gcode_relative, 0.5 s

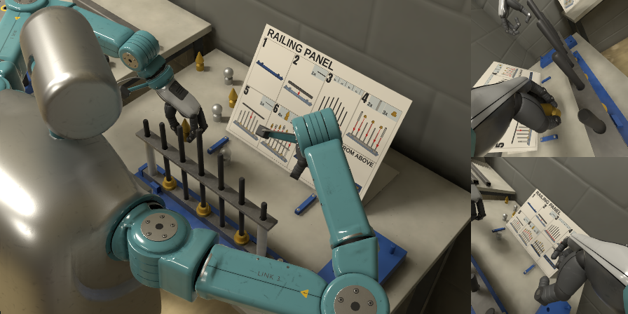R 455 -241 262, -6 16 -98, 96 30 -1, 27, tips 16 18 106, 16 76 108, 6 44 74. L 436 77 144, 1 0 -100, -33 94 0, 16, tips 15 -30 124, 24 -60 125, 6 -61 125. Base. Camera -216 -690 1117, 50 47 -73, 68 -73 0

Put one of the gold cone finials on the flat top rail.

T1 G91 G1 X0.0 Y0.0 Z0.0 A0.0 B0.0 C0.0 S27.4
T2 G91 G1 X-6.4 Y-87.5 Z82.6 A0.0 B0.4 C-15.9 S0.9
